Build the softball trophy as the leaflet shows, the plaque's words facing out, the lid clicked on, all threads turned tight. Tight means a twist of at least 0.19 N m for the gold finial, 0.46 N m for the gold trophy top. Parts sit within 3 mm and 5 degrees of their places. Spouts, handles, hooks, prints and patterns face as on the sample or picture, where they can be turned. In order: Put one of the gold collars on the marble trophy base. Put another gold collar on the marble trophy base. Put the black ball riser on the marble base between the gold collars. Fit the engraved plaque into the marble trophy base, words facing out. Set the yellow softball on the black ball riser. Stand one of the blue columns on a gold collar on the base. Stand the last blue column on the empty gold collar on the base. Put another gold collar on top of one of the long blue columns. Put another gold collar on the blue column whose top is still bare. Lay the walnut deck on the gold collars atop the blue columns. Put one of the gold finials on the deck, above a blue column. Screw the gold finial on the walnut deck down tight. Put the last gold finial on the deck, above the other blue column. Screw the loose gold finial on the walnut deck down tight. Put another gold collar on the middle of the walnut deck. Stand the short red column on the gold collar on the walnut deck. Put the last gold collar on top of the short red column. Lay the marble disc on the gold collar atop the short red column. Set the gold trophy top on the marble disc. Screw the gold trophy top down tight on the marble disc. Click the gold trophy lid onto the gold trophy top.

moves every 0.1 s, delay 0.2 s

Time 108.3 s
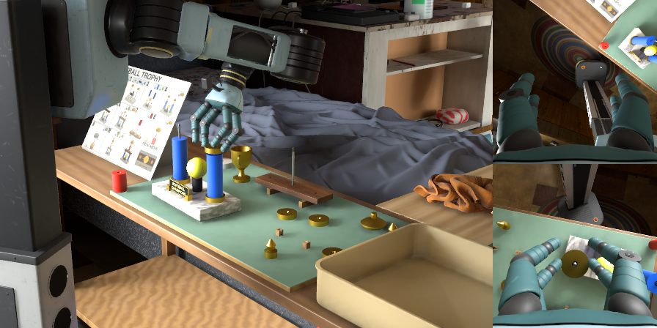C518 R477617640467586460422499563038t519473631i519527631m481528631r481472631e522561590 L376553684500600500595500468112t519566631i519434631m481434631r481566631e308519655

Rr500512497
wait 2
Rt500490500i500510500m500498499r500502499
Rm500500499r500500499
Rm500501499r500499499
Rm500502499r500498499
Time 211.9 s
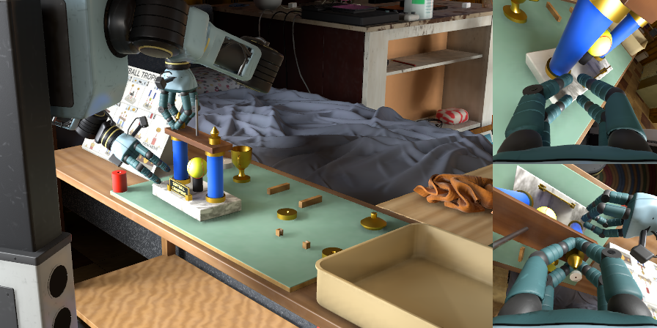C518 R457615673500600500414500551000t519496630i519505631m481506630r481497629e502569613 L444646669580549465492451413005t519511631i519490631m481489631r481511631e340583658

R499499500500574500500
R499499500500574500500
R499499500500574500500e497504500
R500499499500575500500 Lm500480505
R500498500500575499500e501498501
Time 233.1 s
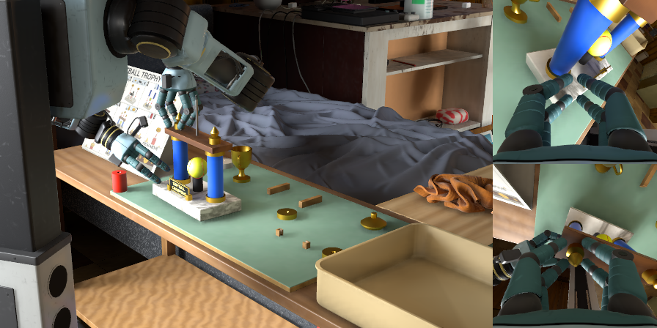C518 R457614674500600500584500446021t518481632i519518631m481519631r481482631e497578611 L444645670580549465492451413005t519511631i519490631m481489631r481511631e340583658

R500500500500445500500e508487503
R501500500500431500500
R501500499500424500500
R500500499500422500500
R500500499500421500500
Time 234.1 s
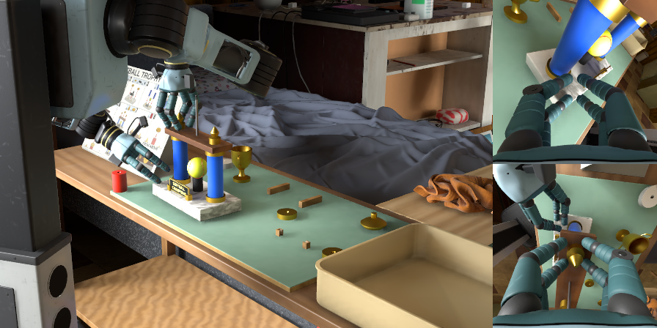C518 R457615674501600500563499578020t519482632i519518631m481518631r481482631e501570612 L444645670580549465492451413005t519511631i519490631m481489631r481511631e339583658

R500500499499421501500
R500500500500421501500
R500500500500421501500
R500500500500421500500e503488503
R500500500500421500500
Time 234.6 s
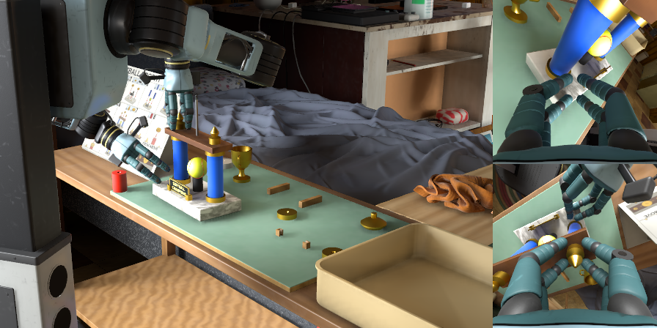C518 R457615673500600500466500594020t519482632i519518631m481518631r481482631e504566613 L444645670580549465492451413005t519511631i519490631m481489631r481511631e339583658

R500499500500422500500
R500499500500422500500
R500499500500422500500 Lm500482503
R500500499500433500500
R500500499500455500500
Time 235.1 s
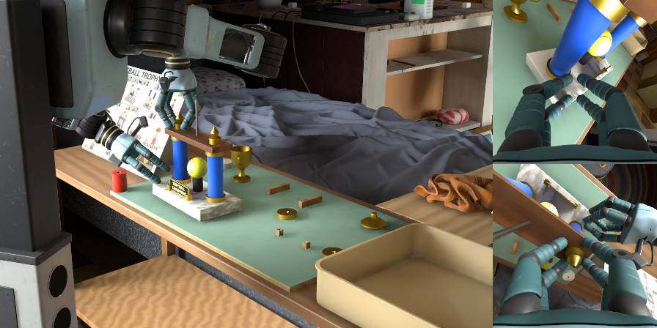C518 R457615674500600500402500520020t519482632i519518631m481518631r481482631e505562614 L444645670580549465492451413005t519511631i519490631m481489631r481511631e339583658

hold
hold
hold
Lm500483504
hold
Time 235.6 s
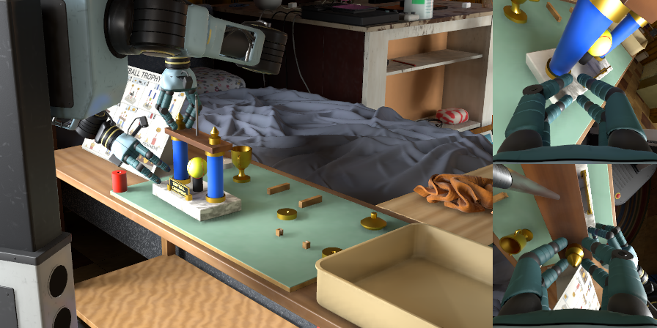C518 R457614673500600500408499462020t519482632i519518631m481518631r481482631e505561614 L444646669580549465492451413005t519511631i519490631m481489631r481511631e339583658

Rt500506499i500495500m500495500r500505500 Lm500483505
hold
Rt500506500i500495500m500495500r500505500
Rt500505500i500495500m500495500r500505500
Rt500505500i500495500m500495500r500505500
Rt500505500i500495500m500495500r500505500
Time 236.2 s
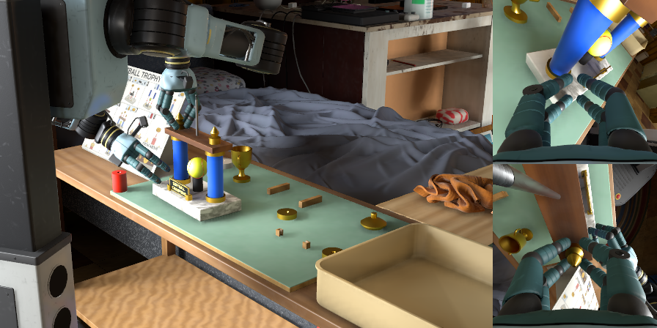C518 R457615674500600500408500461010t519487631i519513631m481513631r481486631e505561614 L444646670580549465492451413005t519511631i519490631m481489631r481511631e339583658

Rt500505500i500495500m500495500r500505500
Rt500505500i500495500m500495500r500505500
Rt500506497i500492496m500491496r500509496
Rt500517490i500474484m500474484r500526484
Rt500523485i500467476m500467476r500533476
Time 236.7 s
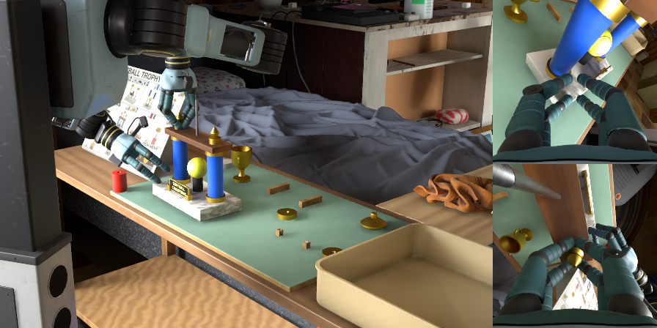C518 R457614674500600500408500461000t519493632i519508631m481508632r481491632e505561614 L444646670580549465492451413005t519511631i519490631m481489631r481511631e339583658

Rt500521486
R500499499500511500500t500521487i500468477r500532477
R500499499500532500500e499500501
R500499499500553500500 Lm500482504
R500499500500567500500
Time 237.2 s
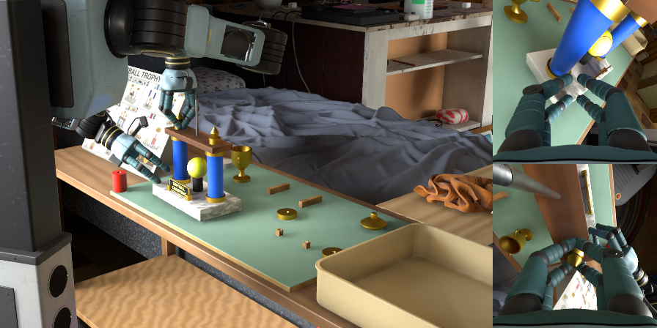C518 R457615674500600500407500463000t519496630i519506630m481504630r481494630e505561614 L444646670580549465492451413005t519511631i519490631m481489631r481511631e339583658

R500499499500572500500t499523484i500465472m500466473r500535472
R500499499500574500500t499526482i500462468m500463469r500538468
R500499499500575500500t499528479i500459463m500461464r500541463
R500499499500576500500t500527480e497507499
R500499499500576500500r500539464
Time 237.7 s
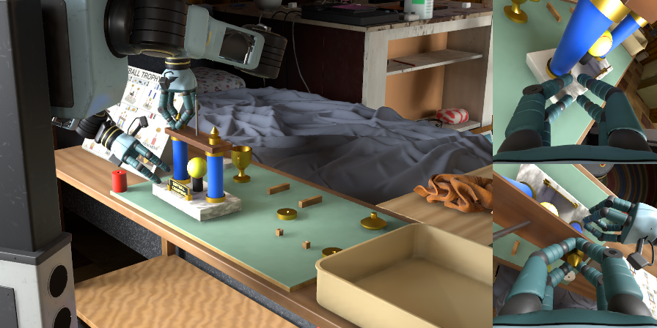C518 R457615674500600500408500539000t519497629i519504630m481503629r481495630e504563614 L444646670580549465492451413005t519511631i519490631m481489631r481511631e339583658

R500499499500576500500
R500499499500576500500
R500499499500575500500
R499499499500575500500 Lm500481504
R499499500500575500500i500459462e495509500
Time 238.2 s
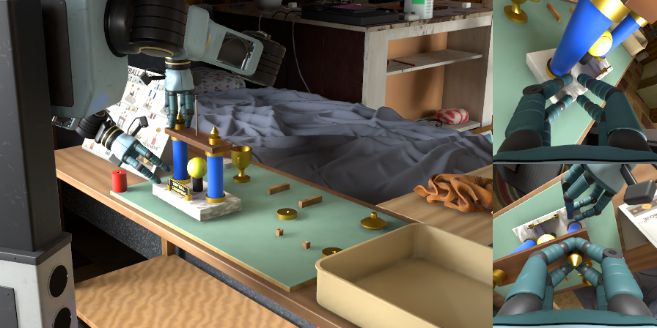C518 R457615674500600500482500598000t519497629i519505630m481504630r481495630e503566613 L444646670580549465492451413005t519511631i519490631m481489631r481511631e340583658

R499499500500576500500
R500499500500576499500
R500499500500576499500
R500499499500576499500
R500499499500576500500e493511499
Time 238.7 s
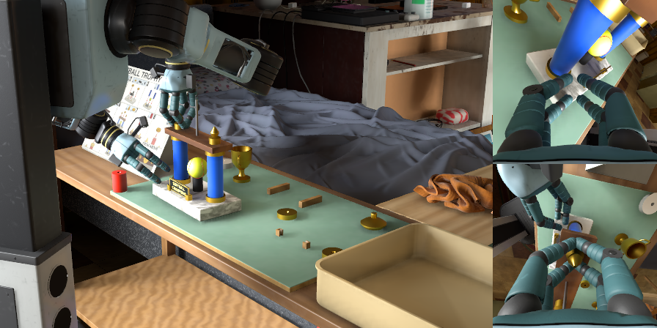C518 R457615674500600500572500569000t519497629i519506631m481504630r481496630e502571612 L444646670580549465492451413005t519511631i519490631m481489631r481511631e339583658

R500498499500575500500
R500499499500564500500
R500499499500543499500
hold
Rt499524483i500460465m500463467r500537467
